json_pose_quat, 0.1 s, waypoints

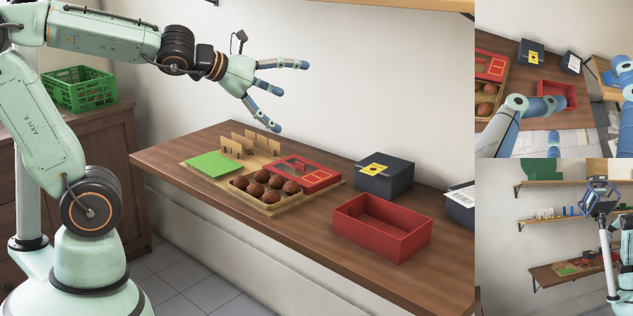R 362 -149 344, 82 -31 -48, -33 -94 3, 99, tips 0 9 135, 71 41 147, -71 41 147. Base. Camera -407 -904 675, 59 70 -41, 75 -66 -5
{"arm": {"position": [0.362, -0.149, 0.344], "rotation": [0.100, 0.848, -0.138, 0.502], "gripper": 0.099, "thumb": [0.000, 0.009, 0.135], "index": [0.071, 0.041, 0.147], "middle": [-0.071, 0.041, 0.147]}, "base": [0.000, 0.000, 0.000]}

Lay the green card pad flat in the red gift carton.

{"arm": {"position": [0.363, -0.149, 0.345], "thumb": [0.000, 0.009, 0.136]}, "base": [0.006, 0.021, 0.000]}
